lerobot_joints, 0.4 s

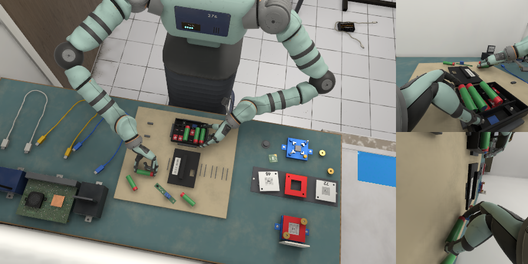R joints 74 53 -100 93 -15 -16 50, 577 -127 21, 74 -3 -67, 4 100 0, 40, tips 13 2 105, 13 73 105, 5 36 61. L joints 30 56 -62 121 4 -32 126, 401 65 36, 4 -79 -61, -100 0 -7, 51, tips 12 4 105, 12 -83 105, 6 -37 57. Torso joints 265. Base. Camera 842 96 1200, -36 -4 -93, -17 99 2
{"right_j1.pos": 74.5, "right_j2.pos": 52.8, "right_j3.pos": -99.6, "right_j4.pos": 92.7, "right_j5.pos": -14.6, "right_j6.pos": -15.8, "right_j7.pos": 50.0, "right_grip.pos": 50, "right_thumb_x.pos": 12.7, "right_thumb_y.pos": 2.4, "right_thumb_z.pos": 104.6, "right_index_x.pos": 12.8, "right_index_y.pos": 73.5, "right_index_z.pos": 105.3, "right_middle_x.pos": 5.1, "right_middle_y.pos": 36.4, "right_middle_z.pos": 61.2, "left_j1.pos": 29.8, "left_j2.pos": 55.7, "left_j3.pos": -61.6, "left_j4.pos": 121.1, "left_j5.pos": 4.3, "left_j6.pos": -31.8, "left_j7.pos": 126.3, "left_grip.pos": 63, "left_thumb_x.pos": 12.5, "left_thumb_y.pos": 3.8, "left_thumb_z.pos": 104.6, "left_index_x.pos": 12.5, "left_index_y.pos": -82.6, "left_index_z.pos": 105.3, "left_middle_x.pos": 5.6, "left_middle_y.pos": -37.3, "left_middle_z.pos": 57.4, "t1.pos": 264.9, "forward.pos": 0.0, "left.pos": 0.0, "turn_left.pos": 0.0}

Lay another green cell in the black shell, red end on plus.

{"right_j1.pos": 83.9, "right_j2.pos": 55.3, "right_j3.pos": -106.2, "right_j4.pos": 98.7, "right_j5.pos": -7.3, "right_j6.pos": -18.5, "right_j7.pos": 55.4, "right_grip.pos": 30, "right_thumb_x.pos": 12.8, "right_thumb_y.pos": 20.7, "right_thumb_z.pos": 104.1, "right_index_x.pos": 13.8, "right_index_y.pos": 55.3, "right_index_z.pos": 104.2, "right_middle_x.pos": 5.1, "right_middle_y.pos": 36.5, "right_middle_z.pos": 57.0, "left_j1.pos": 39.5, "left_j2.pos": 60.0, "left_j3.pos": -66.1, "left_j4.pos": 123.9, "left_j5.pos": 12.7, "left_j6.pos": -33.5, "left_j7.pos": 123.3, "left_grip.pos": 63, "left_thumb_x.pos": 12.6, "left_thumb_y.pos": 4.0, "left_thumb_z.pos": 104.7, "left_index_x.pos": 12.5, "left_index_y.pos": -82.6, "left_index_z.pos": 105.3, "left_middle_x.pos": 5.6, "left_middle_y.pos": -36.2, "left_middle_z.pos": 62.0, "t1.pos": 265.5, "forward.pos": -0.1, "left.pos": 0.1, "turn_left.pos": 0.0}
